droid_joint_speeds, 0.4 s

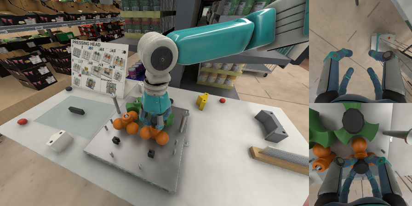R joints 53 37 -75 109 60 -84 -91, 348 -131 944, -1 0 -100, -99 14 1, 28, tips 0 -19 123, 21 0 123, 0 22 122, -20 0 123. L joints 21 96 -49 132 -106 63 0, 271 421 1014, 1 0 -100, 67 -74 1, 54, tips 0 34 123, 33 0 123, 0 -34 123, -33 0 123. Torso joints 621. Base. Head -25 42. Camera 152 -36 1222, 67 -31 -67, -42 -91 0

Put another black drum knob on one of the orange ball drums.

[-0.30, -0.12, 0.35, -0.01, -0.21, -0.28, 1.88, 0.90, 0.000, 0.000, 0.000, 0.000, 0.000, 0.000, 0.000, 0.002, 0.000, -0.001, 0.000, 0.003, 0.00, 0.00, 0.00, 0.00, 0.00, 0.00, 0.00, 0.57, 0.000, 0.000, 0.000, 0.000, 0.000, 0.000, 0.000, 0.000, 0.000, 0.000, 0.000, 0.000, 0.001, 0.000, 0.000, 0.000, 0.00, 0.00]
